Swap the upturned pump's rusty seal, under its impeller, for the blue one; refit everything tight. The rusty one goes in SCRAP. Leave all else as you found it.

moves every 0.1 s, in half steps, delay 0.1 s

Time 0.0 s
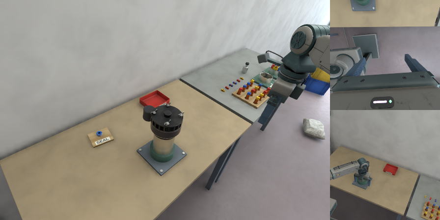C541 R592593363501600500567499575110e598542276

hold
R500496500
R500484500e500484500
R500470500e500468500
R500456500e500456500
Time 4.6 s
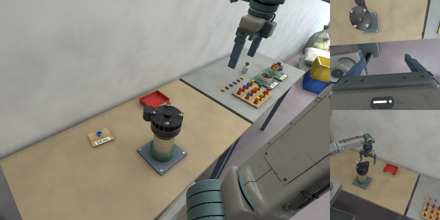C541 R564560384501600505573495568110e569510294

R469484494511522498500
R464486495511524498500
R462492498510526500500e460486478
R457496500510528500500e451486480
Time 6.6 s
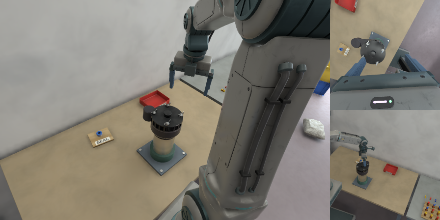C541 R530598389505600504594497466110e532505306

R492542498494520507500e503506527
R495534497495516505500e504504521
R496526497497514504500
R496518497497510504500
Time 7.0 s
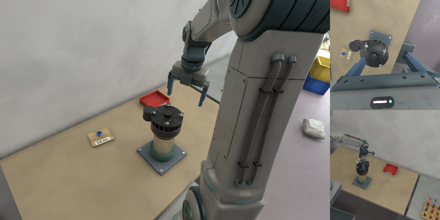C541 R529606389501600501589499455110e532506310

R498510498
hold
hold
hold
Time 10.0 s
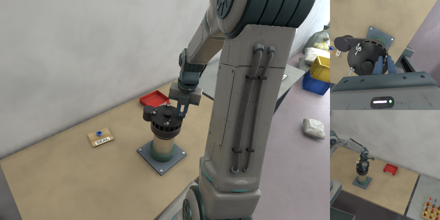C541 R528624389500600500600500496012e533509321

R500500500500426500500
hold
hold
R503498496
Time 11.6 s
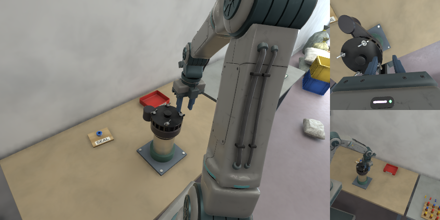C541 R530622392501600501592499538041e535510322

R538500453
R551500480
R540500522
R521500549
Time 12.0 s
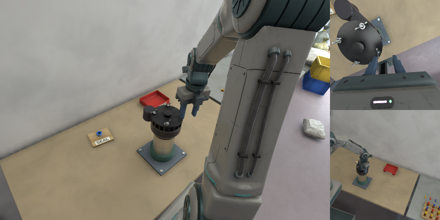C541 R537622386500600501592500539042e537509318

R490500559
R465500550
R451500519
R456498483
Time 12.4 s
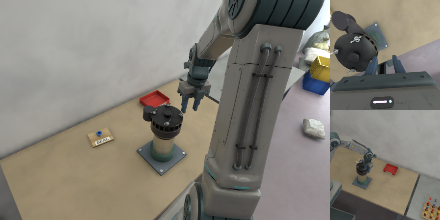C541 R533622396500600500592500539041e535511325

R479498451
R506500440
R535500450
R550498475
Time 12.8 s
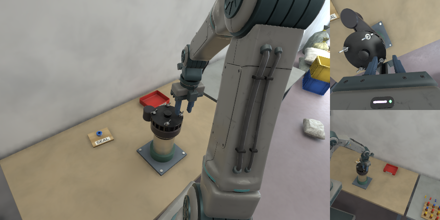C541 R532622388500600501592499539041e535508318

R544500517
R525500546
R494500560
R467500554
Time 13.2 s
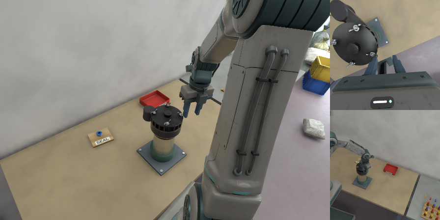C541 R538622393500600500592500539041e536510322

R450500525
R454500487
R477502453
R495508442
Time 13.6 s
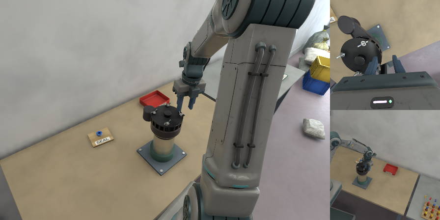C541 R531622394501600500592499539041e534510322

R496510460
R487510491
R486508507
R493504507500498500460
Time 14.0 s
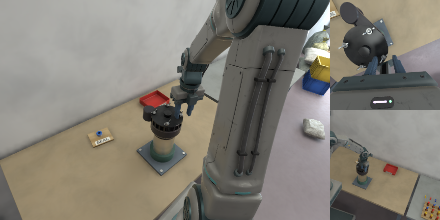C541 R529624388500600500592500538041e534509320

hold
R498500500500500500500
R498500500
R500500500500496500500
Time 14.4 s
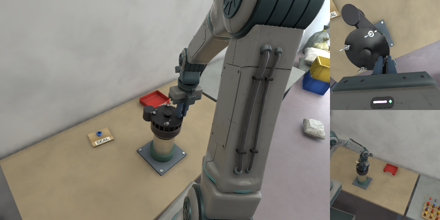C541 R528624389500600500592500539012e534509321

R500496500500478500500
R500492500500466500500
R500494500500474500500
hold
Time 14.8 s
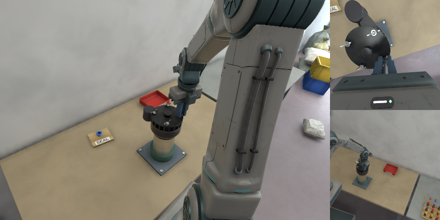C541 R528623389500600501585499553012e534509320

hold
hold
R500494500
R500486500
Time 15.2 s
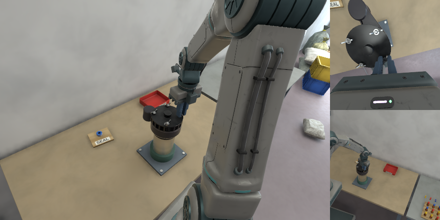C541 R528622389500600500584499554012e534509320

R500478500500504500500
R495474495500510502500
R471470482500514502500
R444470464500514500500
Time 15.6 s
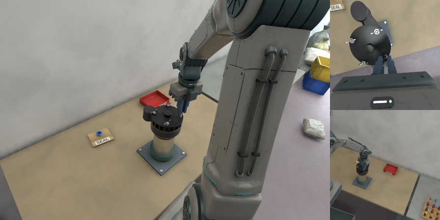C541 R525617387499600501588500548012e534508316

R418480449498512498500
R406492440498512500500
R402500439500514500500
R400502437500514500500
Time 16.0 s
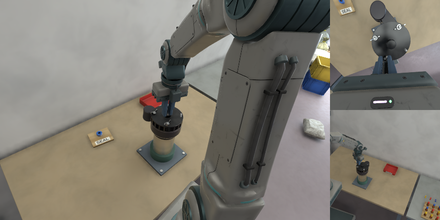C541 R508615377500600500591500541012e530506308

R402508437500514500500
R406520440500514502500
R420548449500514502500
R437578461498514502500
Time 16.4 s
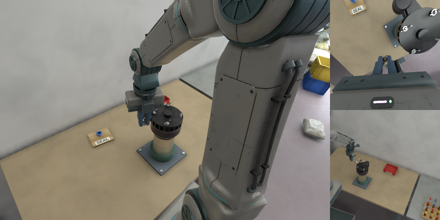C541 R490620365500600501595500532012e526506306

R455600472498512500500e467522573
R467610481500512500500
R478612485502514500500
R484614489502514502500
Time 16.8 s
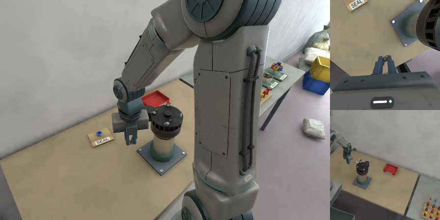C541 R482641360501600500597499523012e517512322

R487614493500514502500
R491616494500514500500
R495616497500514500500
R495614497502512500500
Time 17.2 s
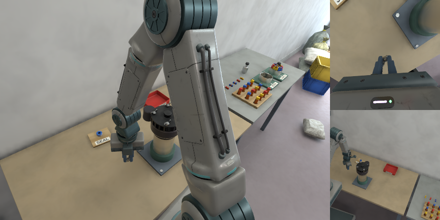C541 R480665359500600500599500513012e503524338

R498606500502514500500
R500594500500512500500
R500568500500508500500
R500542500
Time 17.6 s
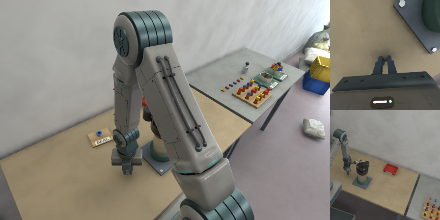C541 R479684359500600500600500505012e490539347

R500516500
hold
hold
R500504500500500500529
hold
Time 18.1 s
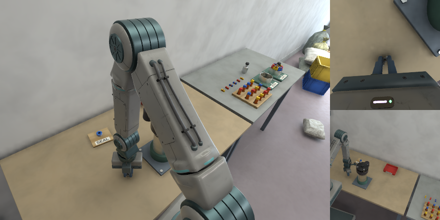C541 R479686359500600500600500505012e489540348

hold
hold
R500490500
R500472500
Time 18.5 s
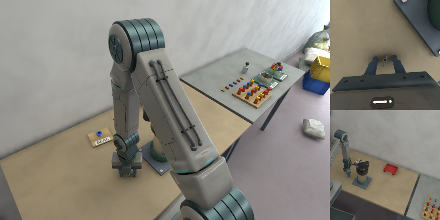C541 R479686359500600500600500505041e489540348

R500446500500516500500
R502424500500548500500
R502408500500560500500
R504398503500546500500
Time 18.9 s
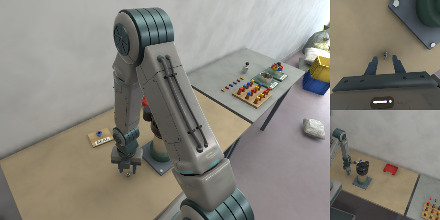C541 R480675359500600500599500485041e496529339

R505392505500526500500
R509390508498512500500e568434434
R510392512498506500500e570444437
R513394517500504500500
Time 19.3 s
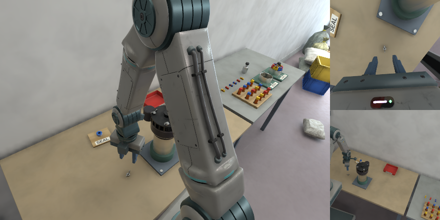C541 R481653360500600500595500468041e509515325

R518396522500504500500
R523396529500504500500
R529402538500506500500
R537410548500506500500
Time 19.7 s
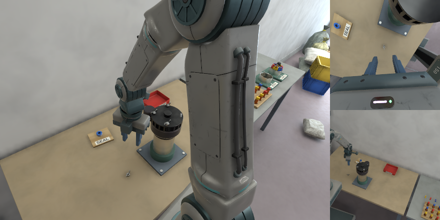C541 R485631365500600501594501465041e520508313

R547428559498506500500
R557448571
R563470580500504500500
R569486585500506498500
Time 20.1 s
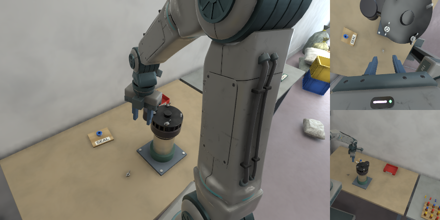C541 R495618377499600500592500461041e524507313

R570496586500506498500
R570500588500504500500
R564510578502504500500
R554524566502506500500
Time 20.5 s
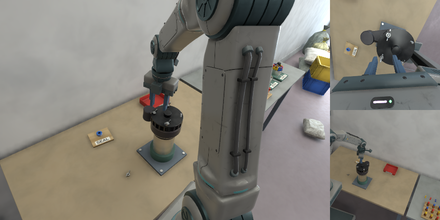C541 R509616395500600500591500458041e525511323

R536532544500506500500
R518532524500506500500
R505524507
R498518498502504498500
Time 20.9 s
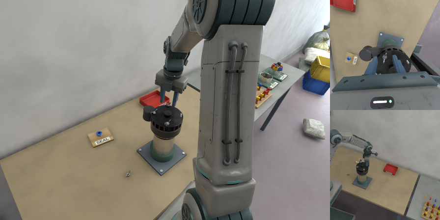C541 R516623402500600500589500454041e525514330

R498510498502504498500
R500504500500504500500
R500500500
R500500500
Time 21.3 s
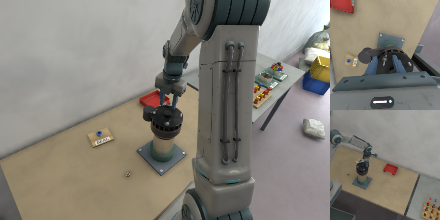C541 R516624402500600500588500452041e524514331

hold
R500500500500500500460
hold
hold
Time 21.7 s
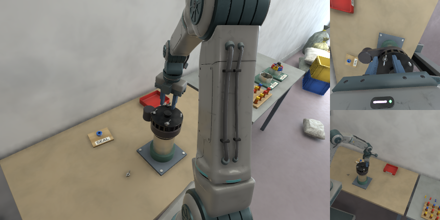C541 R516624402500600500588500452013e524514331

hold
R500500500500492500500
R500500500500450500500
R500500500500404500500
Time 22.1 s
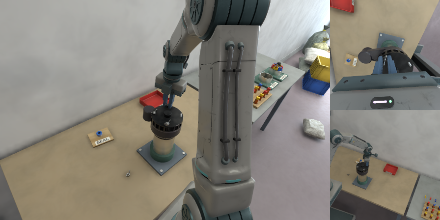C541 R516624402500600500593500463012e525514331

R500500500500376500500
R500500500502380500529
R500500500502422500500e522500502
R500500498500468500500
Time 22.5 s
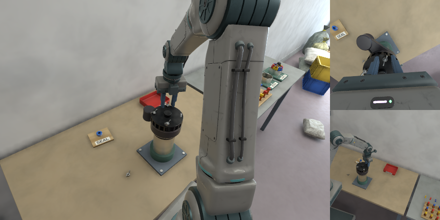C541 R516624402500600501593500536041e529514332

hold
R500498498
R514492491500500500500
R530486484
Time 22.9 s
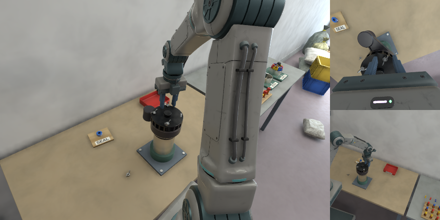C541 R516624401500600500592500539041e530514331

R546488485
R550494496
R540498526
R520498551
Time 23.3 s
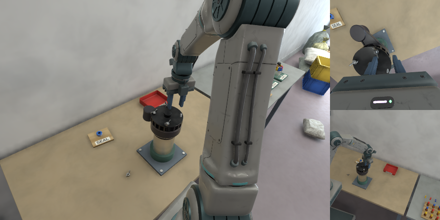C541 R525622402500600500592500539041e533513329

R490500561
R461500549
R450500516
R455500479
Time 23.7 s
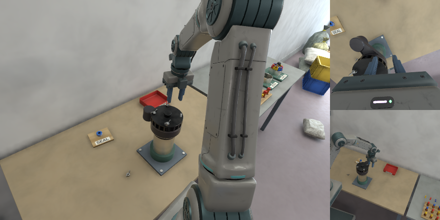C541 R520622410500600500592500539041e531517336

R480500449
R506500438
R535500450
R551498478
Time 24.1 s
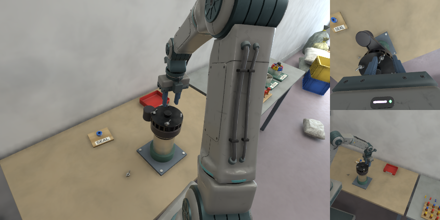C541 R521622400500600501592500539041e531513329

R543500519
R525500548
R492500560
R465500552
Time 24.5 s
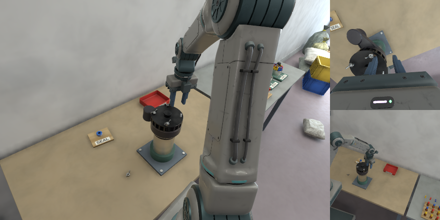C541 R525622407500600500592500539041e532515333

R449500520
R454500485
R477498453
R502500437
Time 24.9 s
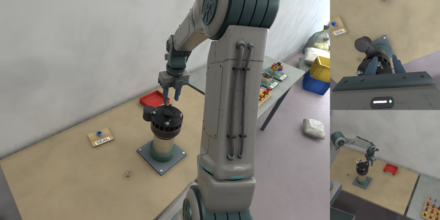C541 R518622406500600500592500539041e530515333

R533498447
R551498471
R546500515
R527502546
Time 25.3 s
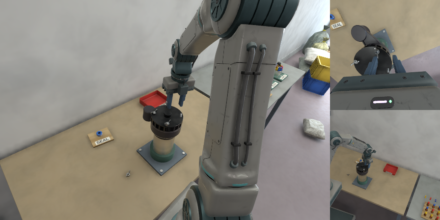C541 R524622400500600500592500539042e532513328

R496500560
R469500555
R452500525
R453500489
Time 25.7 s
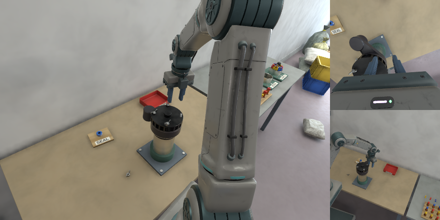C541 R521622410500600500592500539041e530517336

R474502456
R493506442
R496510458
R488510487
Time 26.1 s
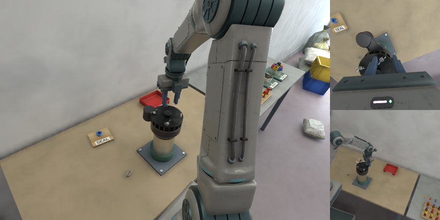C541 R518623401500600501592500539041e530514330

R484508507
R491506506500500500460
R498500500
hold
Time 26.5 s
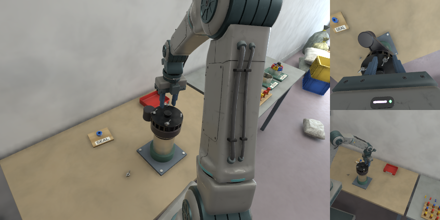C541 R515624402500600501592500539041e529514331

hold
hold
hold
hold
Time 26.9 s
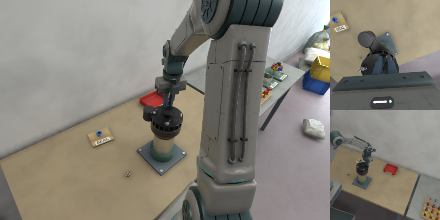C541 R516624402500600500592500539012e529514331

hold
R500500500500496500500
R500496500500480500500
R500492500500466500500
R500494500500472500500
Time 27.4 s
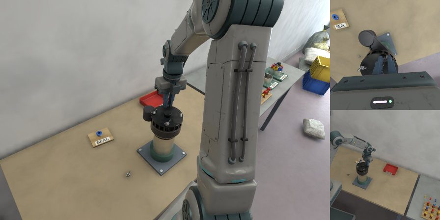C541 R515623402500600500587500550012e529514331

hold
R500500500
hold
hold
R500494500
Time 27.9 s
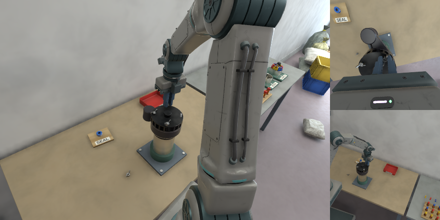C541 R516623402500600500584500554012e530514331

R500488500500502500500
R500478500500510500500
R495474497500520500500
R475470483500526500500
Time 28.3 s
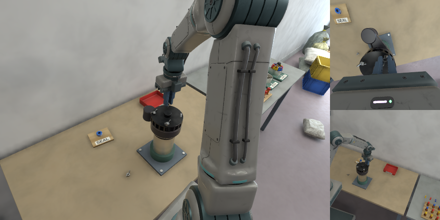C541 R515619402500600500587500548012e529513329

R452470466500528500500
R429480449500526500500
R416494440498526500500
R413508438498526500500
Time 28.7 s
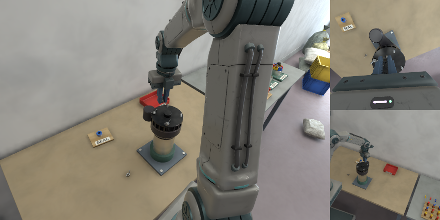C541 R505615395500600501594500533012e526510322

R413518438498528500500
R418534441500528500500
R423550446500528500500e476506507
R434568454500526502500e471512523
